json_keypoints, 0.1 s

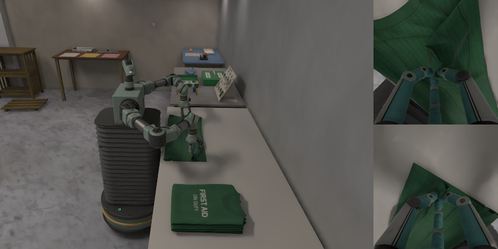R 474 -307 49, 9 1 -100, -100 0 -9, 3, tips 0 -3 147, 6 11 146, -6 12 146. L 415 206 68, 9 0 -100, 100 0 9, 2, tips 0 9 146, 6 -7 145, -5 -7 145. Base. Camera 393 -1780 983, 2 90 -44, 100 -1 2
{"right": {"points": [463.8, -307.4, 168.2, 485.4, -306.7, 49.6, 462.7, -306.7, 47.6], "thumb": [0.0, -3.0, 147.0], "index": [5.6, 10.6, 145.5], "middle": [-6.1, 11.6, 145.5]}, "left": {"points": [405.2, 206.6, 187.6, 426.6, 206.1, 69.0, 404.3, 206.1, 67.1], "thumb": [0.0, 9.2, 146.1], "index": [5.6, -7.4, 144.7], "middle": [-5.4, -7.2, 144.5]}, "base": [0.0, 0.0, 0.000]}

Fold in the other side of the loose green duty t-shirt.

{"right": {"points": [462.8, -307.3, 166.7, 483.7, -307.2, 48.1, 463.8, -307.2, 46.3], "thumb": [0.0, 18.7, 132.9], "index": [1.2, 0.3, 141.1], "middle": [-0.9, 0.1, 141.2]}, "left": {"points": [403.5, 206.2, 186.4, 423.6, 205.7, 67.7, 403.7, 205.7, 66.0], "thumb": [0.0, -5.9, 137.5], "index": [0.4, 0.0, 141.0], "middle": [-0.3, -0.9, 140.9]}}
